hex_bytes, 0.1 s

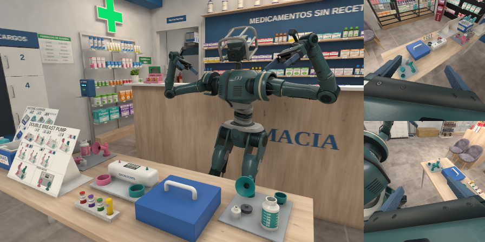R 49 6 1417, 48 47 -74, -70 -30 -64, 110. L 413 -5 984, -79 52 -33, -30 14 94, 110. Base. Camera 522, 0 23 97, 100 2 0

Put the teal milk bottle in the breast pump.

8008008008008008000007E97C58538097D678C000800800800
